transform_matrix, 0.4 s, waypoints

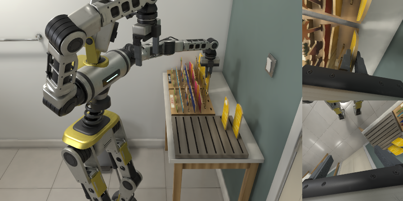R 279 1 558, 0 0 -100, 0 100 0, 110. L 302 728 157, 0 0 -100, 88 47 0, 11. Base. Camera 711 -759 927, -41 74 -54, 88 48 -1
right matrix: -1.000 0.000 0.000 0.279 0.000 1.000 0.000 0.001 0.000 0.000 -1.000 0.558; gripper: 0.110
left matrix: -0.473 0.881 -0.002 0.302 0.881 0.473 -0.004 0.728 -0.002 -0.004 -1.000 0.157; gripper: 0.011
base: 0.000 0.000 0.000

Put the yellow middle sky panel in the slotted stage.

left matrix: -0.473 0.881 -0.002 0.312 0.881 0.473 -0.003 0.716 -0.002 -0.003 -1.000 0.206; gripper: 0.019
